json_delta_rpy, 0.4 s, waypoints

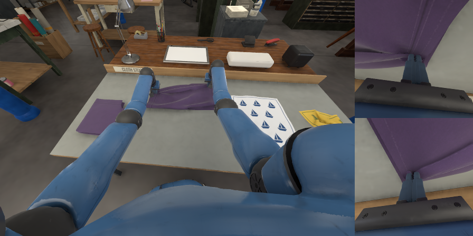R 784 -403 851, 36 -11 -93, 29 96 0, 4. L 789 15 851, 37 -11 -92, 28 96 0, 3. Base. Head -11 55. Camera 101 -14 1462, 56 -11 -82, -20 -98 0

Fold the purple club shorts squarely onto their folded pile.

{"right": {"position": {"x": 2.0, "y": -0.4, "z": -4.0}, "rotation": {"roll": -0.2, "pitch": -0.1, "yaw": -0.2}, "grip": 0.02}, "left": {"position": {"x": 0.0, "y": 0.0, "z": -2.0}, "rotation": {"roll": 0.1, "pitch": 0.1, "yaw": 0.0}, "grip": 0.01}, "base": {"forward": 0.1, "left": 0.1, "turn_left": 0.0}}
